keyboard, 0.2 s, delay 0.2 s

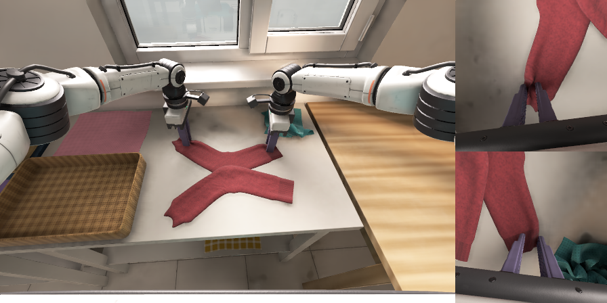R 151 523 441, 0 100 1, 8 -1 100, 26. L -149 524 466, 0 100 0, -8 0 -100, 18. Base. Head 0 52. Camera 1298, 0 79 62, 100 0 0

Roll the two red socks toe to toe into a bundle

R> s3 x17 L> s3 x13
